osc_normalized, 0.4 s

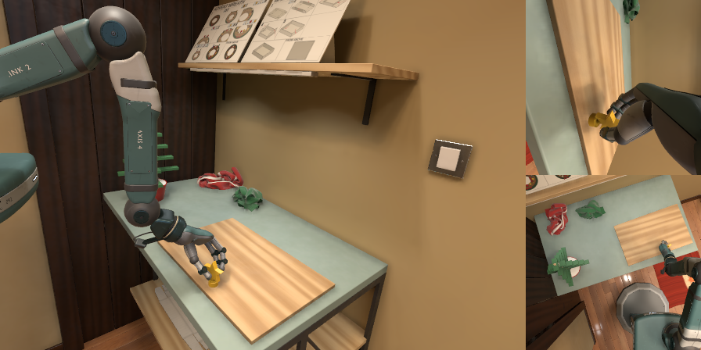R 545 -40 54, 37 -49 -79, 80 60 0, 25, tips 15 27 125, 21 67 125, 4 67 126. Base. Camera 413 -659 520, 35 88 -30, 93 -35 8

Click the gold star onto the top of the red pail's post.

[0.000, 0.000, 0.000, 0.000, 0.000, 0.000, 0.65, 0.001, 0.027, -0.003, 0.000, -0.021, 0.007, 0.000, -0.025, 0.000, 0.000, 0.000, 0.000]
